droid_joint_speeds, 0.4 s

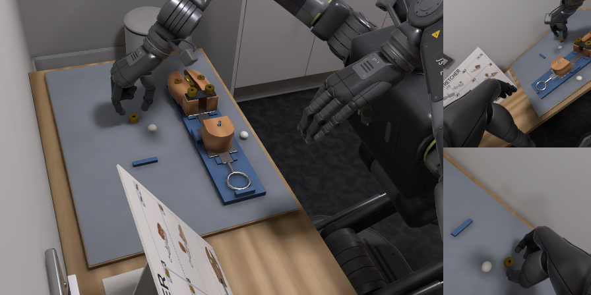R joints 134 42 -115 100 81 -60 55, 606 -181 51, 1 0 -100, 99 11 1, 20, tips 15 22 125, 15 71 125, 6 44 74, -10 40 66, -21 39 60. L joints 138 35 -59 130 109 -114 99, 310 106 208, 0 0 -100, -100 0 0, 96, tips 15 12 123, 21 -106 124, 4 -106 125, -13 -107 122, -28 -104 102. Torso joints 142. Camera 715 605 718, -27 -66 -70, -95 30 9

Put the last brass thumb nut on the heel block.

[-0.06, 0.06, 0.03, -0.01, 0.05, 0.11, -0.23, 0.79, 0.000, 0.000, 0.000, 0.000, 0.000, 0.000, 0.000, 0.000, 0.000, 0.000, 0.000, 0.000, 0.000, 0.000, 0.000, 0.00, 0.00, 0.00, 0.00, 0.00, 0.00, 0.00, 0.00, 0.000, 0.000, 0.000, 0.000, 0.000, 0.000, 0.000, 0.000, 0.000, 0.000, 0.000, 0.000, 0.000, 0.000, 0.000, 0.000]
